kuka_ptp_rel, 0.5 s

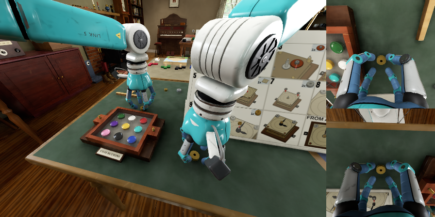R joints 89 37 -109 125 71 -58 86, 292 -119 30, 0 0 -100, 91 40 0, 37, tips 0 -25 123, 25 0 123, 0 25 123, -25 0 123. L joints 77 8 -76 51 -101 79 75, 517 3 28, -1 0 -100, 95 31 -1, 36, tips 0 25 123, 25 0 123, 0 -25 123, -25 0 123. Torso joints 442. Base. Head -10 37. Camera 162 -15 269, 79 -14 -60, -17 -98 0

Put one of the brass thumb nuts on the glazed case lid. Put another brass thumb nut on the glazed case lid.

R: PTP_REL {A1 -1.85, A2 -1.02, A3 -0.83, A4 -1.70, A5 -1.88, A6 0.49, A7 0.02}
R: GRIP(24.8)
R: SET_thumb({thumb_x 0.0, thumb_y 6.9, thumb_z 0.0})
R: SET_index({index_x -7.3, index_y 0.0, index_z 0.1})
R: SET_middle({middle_x 0.0, middle_y -6.6, middle_z 0.1})
R: SET_ring({ring_x 6.5, ring_y 0.0, ring_z 0.1})
L: PTP_REL {A1 -1.16, A2 -1.61, A3 -0.65, A4 -3.09, A5 -0.48, A6 -1.65, A7 -1.51}
L: GRIP(24.1)
L: SET_thumb({thumb_x 0.0, thumb_y -7.1, thumb_z 0.0})
L: SET_index({index_x -5.4, index_y 0.0, index_z 0.0})
L: SET_middle({middle_x 0.0, middle_y 7.0, middle_z -0.2})
L: SET_ring({ring_x 5.9, ring_y 0.0, ring_z -0.2})
